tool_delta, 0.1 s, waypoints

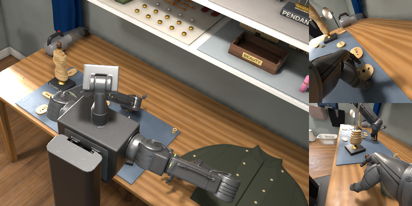R 217 1487 1033, -50 85 -19, -36 0 93, 39, tips 12 4 105, 13 75 106, 6 36 62, -8 34 55, -18 33 50. L 33 1566 1555, 26 92 30, 76 0 -64, 38, tips 12 -5 104, 12 -74 105, 5 -36 62, -8 -34 56, -18 -32 50. Base. Camera 1596, 8 70 71, 99 -11 0

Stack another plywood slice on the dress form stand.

R500500500t500500500i500500500m500501499r500500499l500500500 L497499509500500500500t499501500i500500500m500500500r500500499l501499499 B500499501
